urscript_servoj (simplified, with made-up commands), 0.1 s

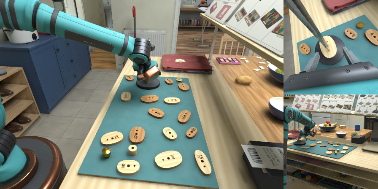R joints -9 11 100 44 55 97, 796 243 83, 22 62 -76, 94 -34 0, 75. Camera 717 -580 461, 5 85 -52, 100 -5 0
servoj([-0.1526, 0.2001, 1.7438, 0.7747, 0.9633, 1.6871])
rq_move(81)

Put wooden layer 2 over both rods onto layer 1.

servoj([-0.1484, 0.1361, 1.8085, 0.6468, 0.7971, 2.0062])
